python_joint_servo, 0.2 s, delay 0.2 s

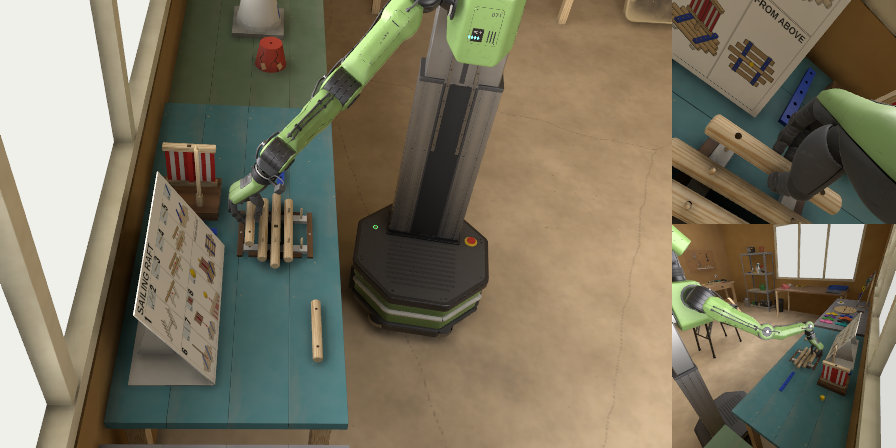R joints 40 32 44 -76 58, 553 -538 71, -8 16 -98, 19 -97 -17, 19, tips 15 29 124, 23 63 125, 6 62 125, -10 43 56. Torso joints 773. Base. Camera 1885 -257 1482, -69 -3 -72, -13 99 8
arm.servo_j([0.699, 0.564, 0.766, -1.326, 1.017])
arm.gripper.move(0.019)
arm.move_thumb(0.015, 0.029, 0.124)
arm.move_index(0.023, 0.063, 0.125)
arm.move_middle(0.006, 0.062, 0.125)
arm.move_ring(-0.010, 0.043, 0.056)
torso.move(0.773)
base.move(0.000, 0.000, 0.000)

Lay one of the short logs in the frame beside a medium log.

arm.servo_j([0.706, 0.552, 0.678, -1.238, 1.025])
arm.gripper.move(0.004)
arm.move_thumb(0.016, 0.042, 0.121)
arm.move_index(0.023, 0.059, 0.124)
arm.move_middle(0.006, 0.056, 0.123)
